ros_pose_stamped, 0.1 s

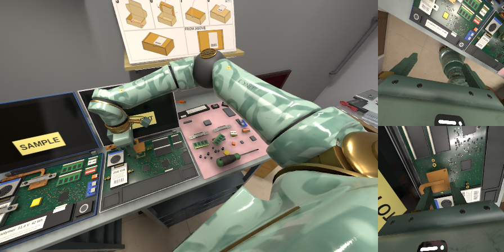R 508 -34 58, -1 -1 -100, -96 28 0, 44. L 402 284 272, 0 0 -100, 0 -100 0, 110. Base. Head -36 46. Camera 151 -47 475, 56 -41 -72, -59 -81 0
right_pose: {position: {x: 0.5085, y: -0.0339, z: 0.0585}, orientation: {x: 0.602, y: -0.798, z: 0.001, w: 0.004}}
right_gripper: {position: 0.0441}
left_pose: {position: {x: 0.4016, y: 0.2840, z: 0.2717}, orientation: {x: -1.000, y: 0.000, z: 0.000, w: 0.000}}
left_gripper: {position: 0.1100}
base: {forward: 0.0000, left: 0.0000, turn_left: 0.000}
head: {pan: -0.627, tilt: 0.803}

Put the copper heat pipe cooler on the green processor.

right_pose: {position: {x: 0.5099, y: -0.0323, z: 0.0575}, orientation: {x: 0.602, y: -0.798, z: 0.000, w: 0.001}}
right_gripper: {position: 0.0322}
left_pose: {position: {x: 0.4013, y: 0.2836, z: 0.2719}, orientation: {x: -1.000, y: -0.001, z: 0.000, w: 0.000}}
head: {pan: -0.624, tilt: 0.803}
